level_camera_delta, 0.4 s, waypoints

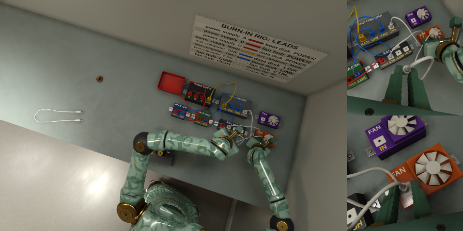R 473 1227 107, 37 78 49, 81 -1 -59, 20. L 269 999 94, 49 82 29, 52 -1 -85, 10. Base. Camera 1272, 1 98 19, 100 -1 0

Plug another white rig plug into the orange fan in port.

R499498500499500500499 L499498499500500500490 B500500500
